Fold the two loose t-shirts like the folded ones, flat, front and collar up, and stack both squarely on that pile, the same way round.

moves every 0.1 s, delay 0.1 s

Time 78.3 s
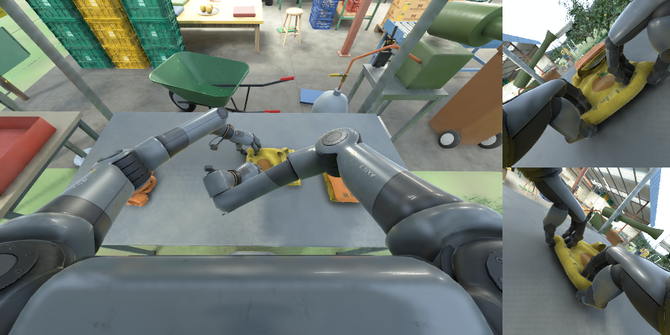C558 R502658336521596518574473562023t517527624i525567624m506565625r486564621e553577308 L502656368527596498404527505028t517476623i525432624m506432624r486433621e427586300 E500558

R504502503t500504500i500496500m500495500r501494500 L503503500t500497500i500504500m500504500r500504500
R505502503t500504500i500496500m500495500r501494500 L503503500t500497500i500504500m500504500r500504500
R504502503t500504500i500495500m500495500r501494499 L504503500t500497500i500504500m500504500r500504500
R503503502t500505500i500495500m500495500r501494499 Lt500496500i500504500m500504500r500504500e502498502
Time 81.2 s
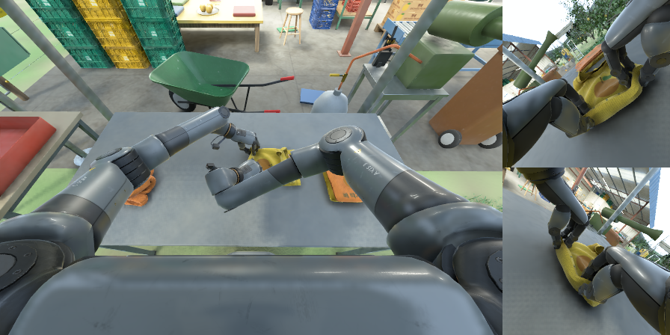C558 R504656338521596518574472562003t516536624i524555624m506555626r487550622e555576308 L504654367527596498404527505003t517466624i524447626m506447626r487452621e426585300 E500558

R505486500 L504486500
R506482499e509488505 L506483500
R507480499 L507481500
R508479500 L508480500
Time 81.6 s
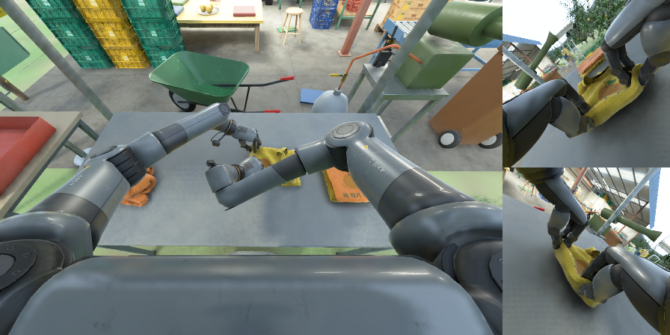C558 R505650338521596518574472562003t516536624i524555625m506555626r487550622e558573310 L505649367527596498404527505003t517466624i524447626m506447626r487452621e424583301 E500558

R509478500500499500500 L509478500
R510477500 L509477500500499500500e495488504
R511476500500499500500 L510476500e495487504
R512474500500498499500e514479504 L510474500500499500500e496489504
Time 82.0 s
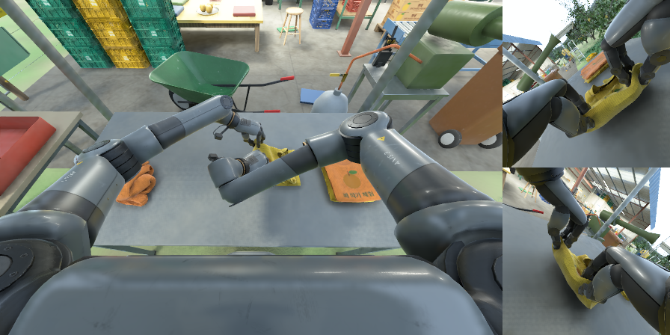C558 R509640338521596518573473562003t516536624i524555625m506555626r487550622e564568311 L509639367527596499404527504003t517466624i524447626m506447626r487452621e422579302 E500558

R512473501e514474504 L511474501500498499500e497489504
R513473501500499500500e515476502 L511473501500498499500
R514473501499498500500e518477500 L511473501500498500500
R515473501499497500500e516469500 L512472501500497500500
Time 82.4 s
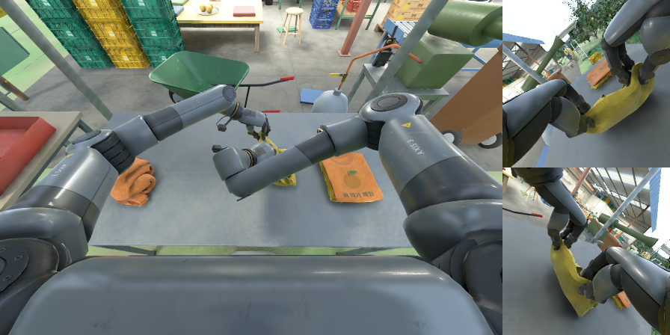C558 R515628338520596519572472564003t516536624i524555625m506555626r487550622e571558312 L514628367528596499404528502003t517466624i524447626m506447626r487452621e421574304 E500558

R515473502500496500500e513458500 L513472502500496500500
R516473503500495499500e514454497 L513471503500495500500
R516473504500495499500e517464493 L513471504500494500500
R517474505500495500500e524474489 L513472506501494500500
